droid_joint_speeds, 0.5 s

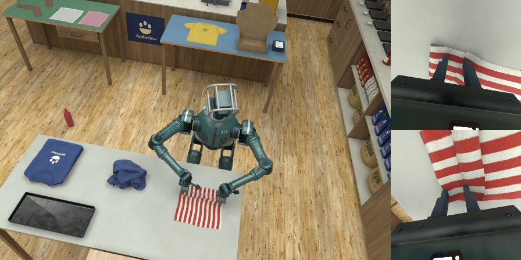R joints 103 29 -112 90 -66 82 -34, 446 -126 821, -24 0 -97, 97 -1 -24, 31. L joints 98 26 -105 82 110 -88 -36, 472 120 822, -24 -1 -97, 97 1 -24, 31. Torso joints 266. Base. Camera 1494 -4 2618, -66 -6 -75, -18 98 7

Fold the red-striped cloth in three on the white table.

[0.11, 0.09, -0.09, 0.32, -0.27, -0.27, 0.23, 0.71, 0.06, 0.14, -0.03, 0.36, -0.29, 0.26, 0.24, 0.71, 0.000, 0.000, 0.000, 0.000]
